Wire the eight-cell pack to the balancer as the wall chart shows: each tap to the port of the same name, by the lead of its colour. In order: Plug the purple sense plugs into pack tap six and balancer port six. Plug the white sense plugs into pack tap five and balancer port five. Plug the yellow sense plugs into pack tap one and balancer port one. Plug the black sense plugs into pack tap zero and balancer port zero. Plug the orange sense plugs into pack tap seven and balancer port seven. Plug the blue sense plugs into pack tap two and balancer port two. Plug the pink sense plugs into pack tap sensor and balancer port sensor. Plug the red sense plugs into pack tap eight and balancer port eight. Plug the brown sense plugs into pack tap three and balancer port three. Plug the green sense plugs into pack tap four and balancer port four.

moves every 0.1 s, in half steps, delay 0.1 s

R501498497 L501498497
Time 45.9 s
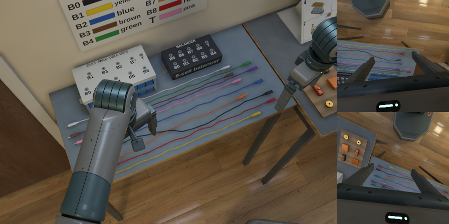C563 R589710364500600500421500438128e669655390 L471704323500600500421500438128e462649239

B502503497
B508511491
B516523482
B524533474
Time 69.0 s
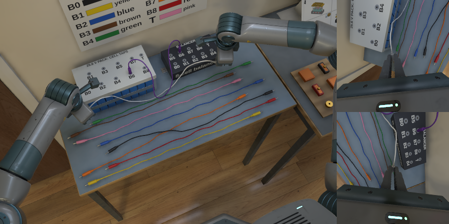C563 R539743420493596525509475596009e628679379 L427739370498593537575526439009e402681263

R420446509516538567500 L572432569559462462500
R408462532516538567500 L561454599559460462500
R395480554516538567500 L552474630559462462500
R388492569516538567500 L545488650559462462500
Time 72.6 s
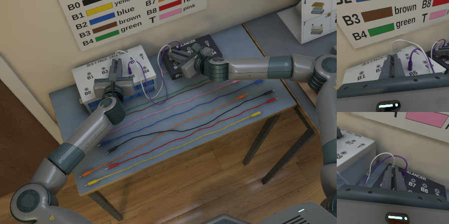C563 R497757441441550564573500568009e620716387 L447742422494534594600501506009e407715287

R502514499496500498500e494492501 L500512500495500499500
R501498497497500499500 L502498499499500498500
R501494497 L502494499
R501494497499500498500 L502494499500500500500
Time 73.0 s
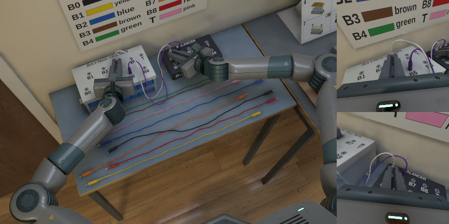C563 R497757441441550563573500568009e621715387 L447742422494534594600500506009e406715286

hold
hold
hold
R501494497501500502510 L501494497500500500510
hold
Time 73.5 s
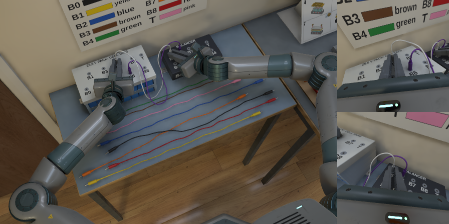C563 R497757441441551563573500568009e621714387 L447742422494534594600500506009e406714286

hold
hold
R504498495 L501496495
R510492490499498498500 L502494487499502503500
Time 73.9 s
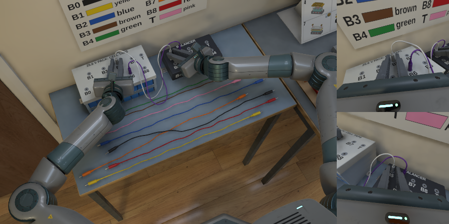C563 R497757441441550563573500568019e621714387 L447742422494534594600500506019e406714286

R520486479499496494500 L501488469496504505500
R532478468497492488500 L502486451491506508500
R547478454495488480500 L498484428481510511500e479442455
R564480442494482469500 L494490409471516517500e479414443
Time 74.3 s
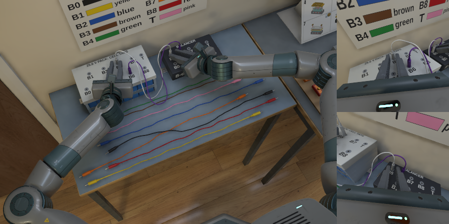C563 R502754436442554560570496571019e626709386 L447740415496539592600504503019e404709281

R576486435490476459500 L487492394461522525500
R586496429489470449500 L481500384451528531500
R593500428486466443500e531414478 L474504379444532535500
R596504426486464439500e524418477 L472506375440534537500
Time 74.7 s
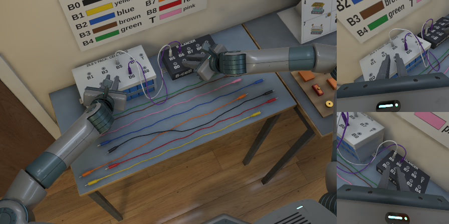C563 R516753425450572549555483582019e634695383 L444739396500561580597519485019e401692269

R597504428485464437500e511426480 L473506373439534538500
R599504427485464437500e503438482 L472506371439534538500
R601504428485464437500 L472508368439534538500
R605504426485464437500 L470514365439534538500
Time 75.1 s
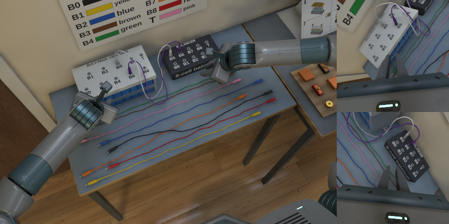C563 R532754413471589534529474592019e636684379 L439741375498584554586529458019e402680262

R606506423485464437500 L469522363439534538500e514460496
R608508419484464436500 L469532358439534538500
R609510417485464435500 L468540357437532539500
R611512416485464435500e474468494 L467546355437532539500
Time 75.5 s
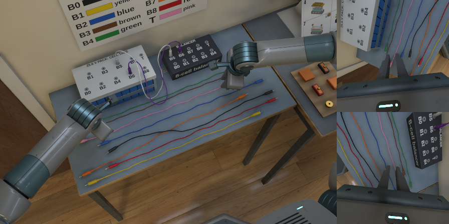C563 R551755401499597524499476597019e635677377 L435746351486596524569527433019e404675260

R609514417486464436500e472470495 L468550357439532538500
R608516419486466439500e468476497 L468550361441532538500
R599518427488468442500 L473550373445530536500
R584520438489472449500 L475546392450526533500e514496536
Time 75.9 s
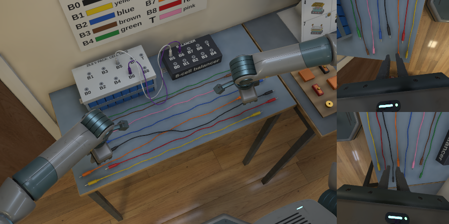C563 R569758387529594520472488595019e632673376 L430755327467594495550513414019e405673262

R564520454490478459500 L481540419459520526500e513500539
R544518468492484470500 L487532445471514517500e510504533
R526512481496490481500 L494520466483508510500e507504524
L499510482491504505500
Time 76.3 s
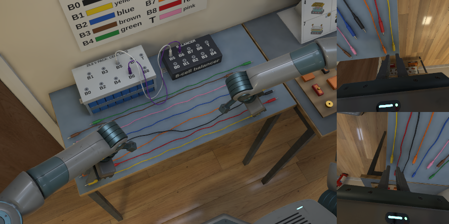C563 R577761381544587520460499592019e627673377 L427761316455587481540501408019e407673267

hold
hold
hold
R496520498500502500500 L506518503
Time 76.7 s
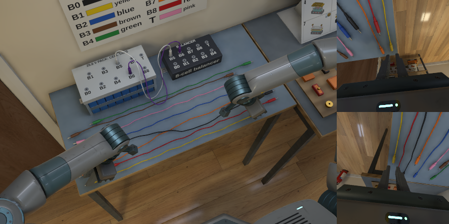C563 R578762381546587521460500591019e626673377 L427762315454587480539500408019e407673268

R493540495 L510538506500498500500
R493554495 L510552506
R496552498 L507552505
R498538497 L504538500
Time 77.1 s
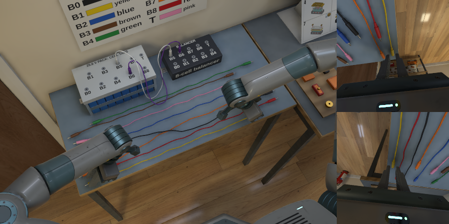C563 R577769380546586520460500592019e623678380 L428769317454587480540500408019e407677272

R500520496 L503522498
R501508497
hold
hold
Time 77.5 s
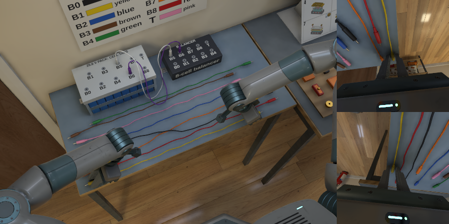C563 R577772380546586520460500592019e622679380 L428772317454587480540500408019e407679273

R502498499500500500481 L502498499500498500481
hold
hold
hold
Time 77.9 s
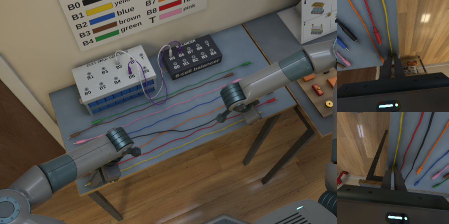C563 R577772380546586520460500592009e622679380 L428772317454587479541500409009e407679273

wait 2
R499490498500502504500 L503488498503498498500
R496478498501506509500 L505476501509496495500
R488458500504512519500 L506456510517490490500e491480461
R477442509507518528500 L508436526526484485500
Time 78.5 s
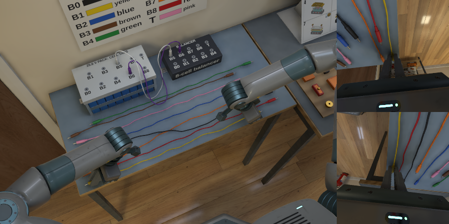C563 R576769380542588519463497593009e625678379 L429769317457589482543503410009e406677270

R460426523510524541500e561468474 L506418550535476477500
R444416539511530551500e566472471 L503406574544470472500
R427412558513534559500 L498398600551466468500
R418412570514536564500 L493394620554464466500
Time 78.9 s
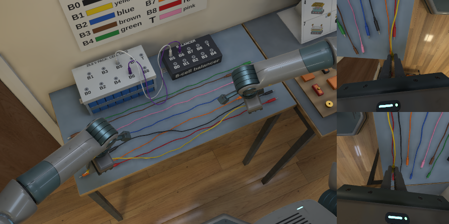C563 R567756386520596519482484597009e636673375 L429754329473596499558516420009e403674259

R412414580515538565500 L491392632556462465500e493498472
R410414584516538567500 L488392636558462464500e496498481
R407420583516538567500 L489398638561462465500e497504490
R406428584518538568500 L489412640561462465500e496512500
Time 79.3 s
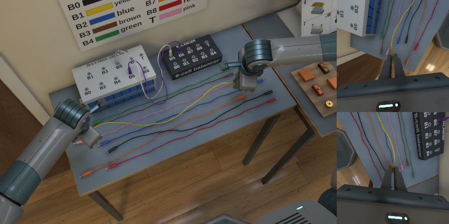C563 R551742400488596526512475596009e644674373 L427736352490596527579524443009e403674254

R400446587518540568500 L491434644561462465500
R398464591517540569500e499534514 L489456649561462465500
R395482590516538567500 L491476653561460465500
R395492590516538567500 L492490655560460463500
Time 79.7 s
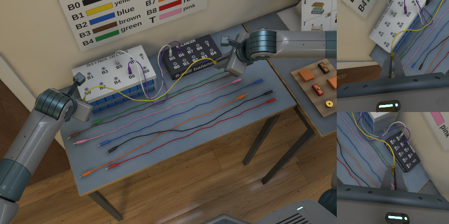C563 R533734415460582540544478587009e645678374 L424727377498582557594521472009e402678257

R396500588517536566500 L493498652558462464500e498546549
R401506585516536564500 L492502643557464467500e502548556
R415516570514530557500 L495508620549470472500e503548554
R434530554512524544500 L498516593540478477500e503550549
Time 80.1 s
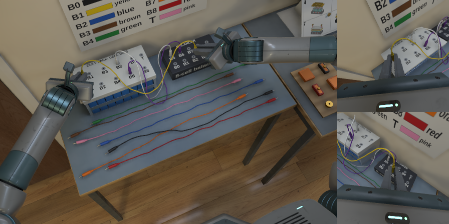C563 R516735430444561557567493574009e639690380 L422727402497560580600507498009e402686266

R457548534508516530500 L501524562526486485500
R476562518506510518500 L502532536517492493500
R487566505 L505534516
R496562500e491546508 L505532504503498498500
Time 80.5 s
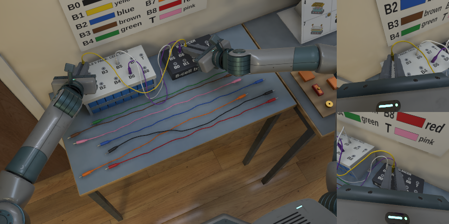C563 R511744435441551563573500568009e635702384 L421732411495551586600500505009e401692270

R499550498501500502500 L503524498
R501534497 L502518496
R502518496
R503506498
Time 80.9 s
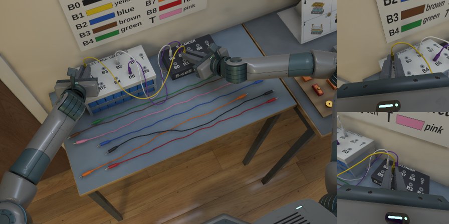C563 R510752435441550563573500568009e634707384 L422736411495550586600500506009e401695270

hold
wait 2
R501506497 L502504499
R501512497 L502512499
R501520497 L502520499
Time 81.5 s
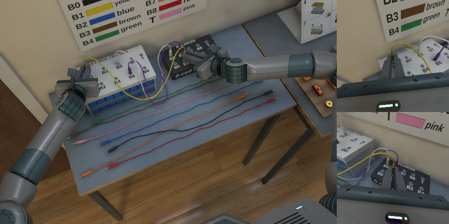C563 R510752435441550563573500568009e634708384 L422736411495550586600500506009e401696271

R502524499499500498500 L502524499
R500528500 L501528497498500501500
R500532500496500498500 L501530497496500500500e503504510
R500538500 L502536499
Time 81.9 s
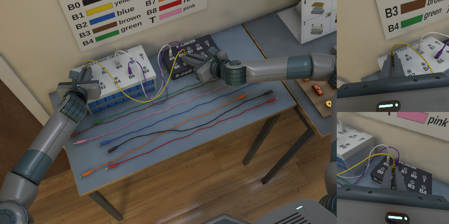C563 R510756435441550563573500568009e634711384 L422740411495550586600500506009e401698271

R500540500495500496500e486506504 L502538499493500500500
R500538500e486506504 L502538499
hold
hold
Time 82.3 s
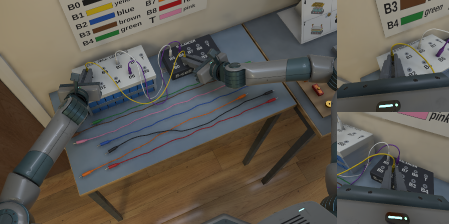C563 R510757435441550564573500568009e634712385 L422742411495550587600500506009e401698272

hold
hold
R500514500495500496500 L502512499496500500500
R502498499497500499500 L502498499497500499500
R502494499 L502494499
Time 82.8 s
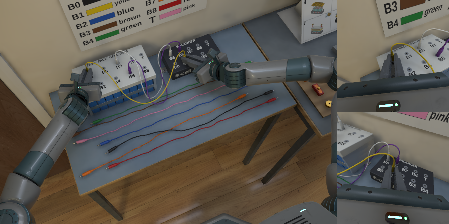C563 R510758435441550564573500568009e634712384 L422742411495549587600500506009e401698272

hold
L501492497500500500500
hold
hold
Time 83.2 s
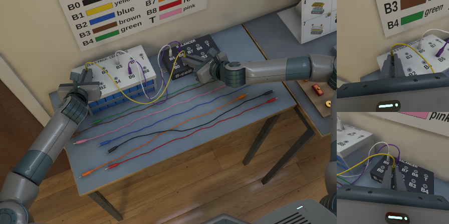C563 R510758435441551563573500568009e634711384 L422742411495551586600500506009e401698271

R501494497503500501510 L501494497503500501510
hold
L502498496
R502500499500500500500
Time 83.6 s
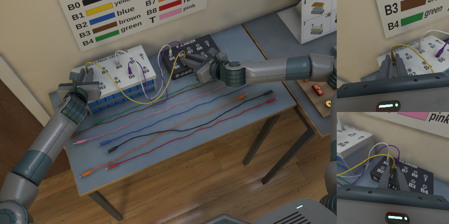C563 R510757435441550563573500568019e634711384 L421741411495550586600500506019e400698271

R502500499
R508494493499500498500 L502494492498500501500
R514488485498498497500 L502488480497502502500
R529482474497494490500 L506482462491504505500
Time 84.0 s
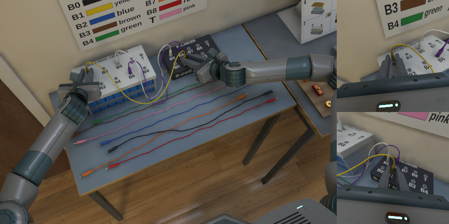C563 R511757434441551563573500568019e635710384 L422741410495550586600500506019e400697270

R544478463495490484500e530452487 L508478447484508509500
R563478457495482471500e541426479 L513478435473514513500e504442475
R580482454491476461500e544410472 L519486425464520518500e511434482
R592490456488470447500 L522492418454526524500
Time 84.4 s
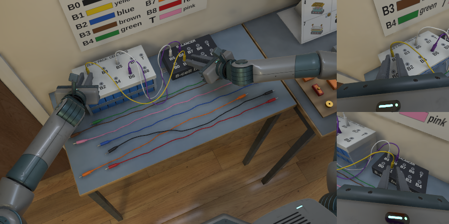C563 R519753429443559558567493574019e642699381 L423738401497559581600506500019e400689265

R602498457486466439500 L527502415444530527500
R608502459483462434500 L529506414439534530500
R610504459482460432500 L529508414436534530500
R613504460482460432500 L529510414437534531500
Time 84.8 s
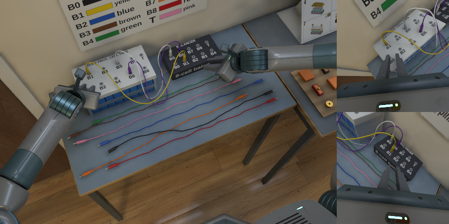C563 R536753422458580543546478586019e647685376 L427738387498581559596518478019e404679266

R614504457483458431500 L528512412437534531500
R618506457482458429500e483456491 L529522410437534531500e548454560
R622508455482460429500 L528532408436534532500e551458565
R625510456484460428500 L529546407436534532500
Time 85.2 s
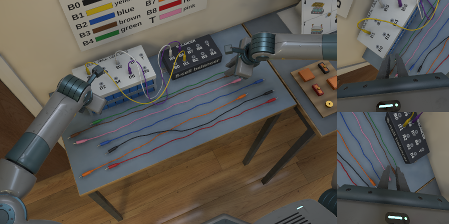C563 R556754416485595528514474596019e647678373 L432741372491596528585522452019e411671274

R626512455484460428500 L531554406436534532500
R625516456484460428500 L534560407437532531500
R619516459484462433500 L531564410439532530500
R606520464486466439500 L528560421447528528500
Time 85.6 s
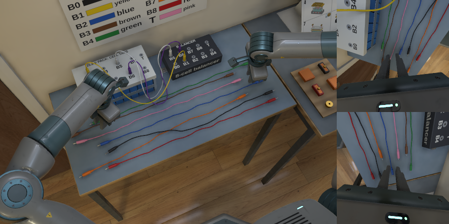C563 R577757409518596520482483597019e645674373 L438751357475597495570514429019e419668287

R589520470488472447500e468492509 L522556434454524524500e551512572
R561518478492478458500 L517542453466518517500
R539514484495486471500 L510532469476512511500
R520508491497492483500 L505518481487506505500
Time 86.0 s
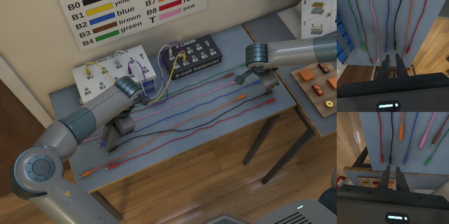C563 R591760404542589519463497593019e641673374 L442760347461588475558502418019e426670297

R509504495
hold
hold
hold
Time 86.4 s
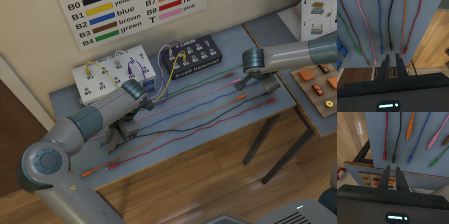C563 R593762404546586519461500592019e640673374 L442762345459587472556500417019e427670298

hold
hold
L499500498
R498498497
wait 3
R497518495 L504518502500502500500
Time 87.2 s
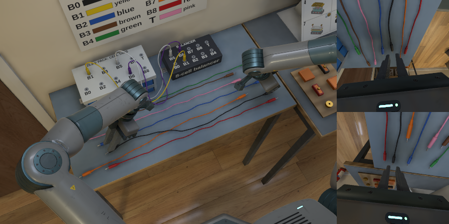C563 R593762404546586519461500592019e639673374 L442762345459587472556500417019e427671298

R493538492 L507538505500504500500
R492552493500502500500 L507552505
R493550495 L506550503
R498536497 L504538500
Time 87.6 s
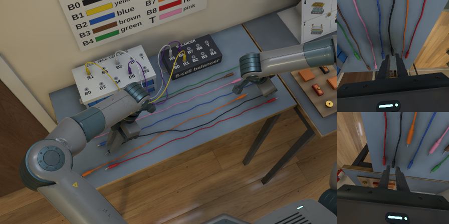C563 R591769403547586519462500592019e637677376 L443769346458587472555500417019e427675301

R500520496 L502522496
R501508497
hold
R499500498 L499500498
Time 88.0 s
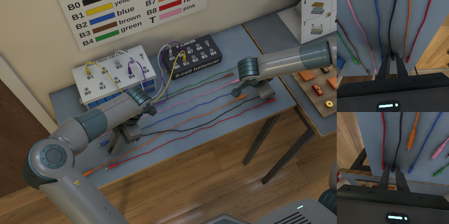C563 R591772403547586519462500592019e637678377 L443772346458587473555500416019e427677302

R499498498500500500481 L500498500500502500481
hold
hold
hold
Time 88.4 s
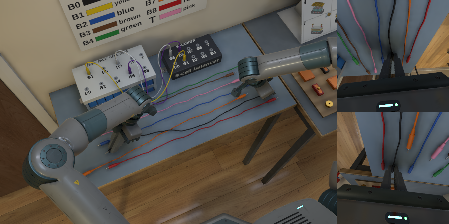C563 R591772403547586519462500592009e637679377 L443772346458587473554500416010e427677302

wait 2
R498488497500502504500 L501490497503498498500
R495476496503504510500 L503478498510494497500
R485458497504510519500 L505456504517490493500
R470442501507516528500e534476478 L502438511525486488500e474466450
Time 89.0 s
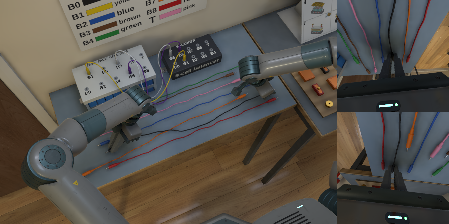C563 R591770403544588519463498593009e640677376 L443770346460588475556502417010e425675299

R445426509510524541500 L495418524536480479500e461462428
R422416517513530550500 L489406534545474474500
R399412526513534559500 L480398546553470472500
R384412535514536564500 L473394557556468470500
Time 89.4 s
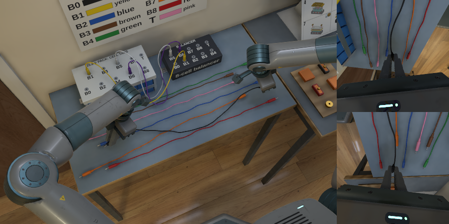C563 R581758404524595519479486597009e646673372 L443756351472596491566512426010e418668285

R375412540515538565500 L467392563559466471500
R373412543516538567500 L466392566561466470500e454502409
R368418544516538567500e496496500 L465400567561466470500e458510416
R366428545516538567500e489500504 L466412568561468470500e460520426
